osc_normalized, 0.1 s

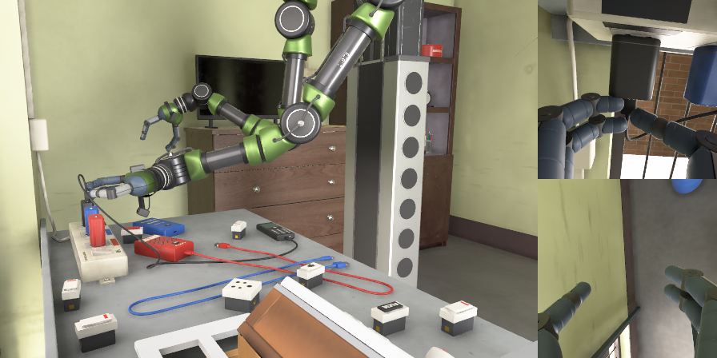R 505 -489 899, 43 -27 -86, -90 -9 -42, 82, tips 0 -50 146, 12 49 147, -12 49 147. L 760 73 827, 99 8 -12, -8 100 -1, 3, tips 0 11 128, 12 -12 131, -12 -7 130. Base. Camera 782 1071 1003, -42 -90 -16, -91 42 0

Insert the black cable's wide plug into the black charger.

[0.000, 0.000, 0.000, 0.000, 0.000, 0.000, -0.30, 0.000, 0.000, 0.000, 0.000, 0.000, 0.000, 0.000, 0.000, 0.000, 0.000, 0.000, 0.000, 0.000, 0.000, 0.000, 1.00, 0.000, 0.000, 0.000, 0.000, 0.000, 0.000, 0.000, 0.000, 0.000, 0.000, 0.000, 0.000]
